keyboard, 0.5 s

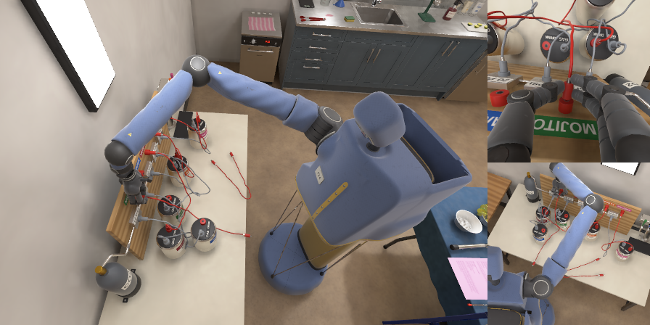R -407 1066 529, 3 100 0, 5 0 -100, 9, tips 0 -18 176, 15 12 177, -15 15 178. Base. Camera 1460, 5 82 57, 100 -6 0

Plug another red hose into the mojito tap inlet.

> a15 r1 x9
